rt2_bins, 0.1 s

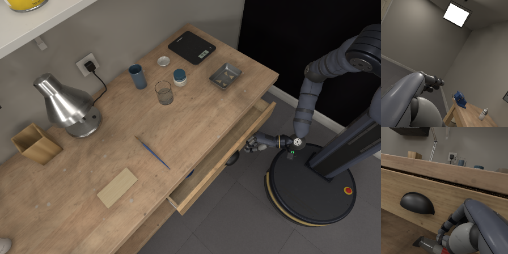R 314 -376 13, 59 -36 -72, 13 -84 52, 0, tips 15 40 124, 17 51 125, 7 43 68, -10 41 61, -21 40 55. L 573 91 543, 42 -88 -23, -89 -35 -29, 96, tips 15 12 123, 21 -106 124, 4 -106 125, -13 -107 122, -28 -104 102. Camera 759 -241 1029, -31 -37 -88, -68 73 -7

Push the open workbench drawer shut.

0 128 111 128 115 127 126 255 128 128 128 128 128 128 128 128 128 128 128 128 128 128 128 128 128 128 128 128 128 0 128 128 128 128 128 128 128 128 128 128 128 128 128 128 128
